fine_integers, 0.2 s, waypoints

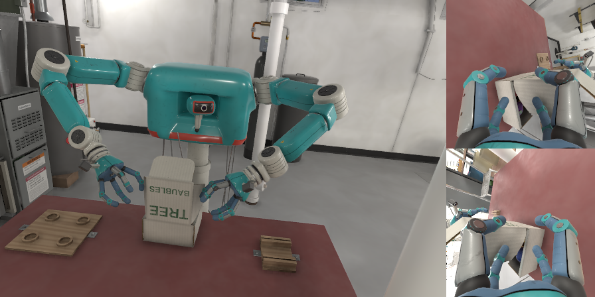R 539 -128 144, 42 72 -55, -52 -30 -80, 66, tips 0 -40 123, 39 0 123, 0 40 123, -39 0 123. L 552 101 144, 33 -76 -55, 49 -36 79, 65, tips 0 40 123, 39 0 123, 0 -39 123, -39 0 123. Base. Camera 1201 130 564, -93 -1 -36, -5 99 9
53917,-12813,14373,-19721,8678,-1253,6601,0,-3978,12303,3940,0,12349,0,3963,12303,-3902,0,12346,55171,10113,14381,20195,7628,587,6543,0,3952,12323,3929,0,12311,0,-3931,12310,-3903,0,12297,0,0,0

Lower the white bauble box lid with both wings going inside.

54327,-11634,14615,-20266,7301,-700,6636,0,-4009,12275,3930,0,12355,0,3992,12320,-3942,0,12373,55297,8770,14537,20711,6116,9,6627,0,3936,12295,3957,0,12288,0,-4019,12300,-3969,0,12300,1,0,-5
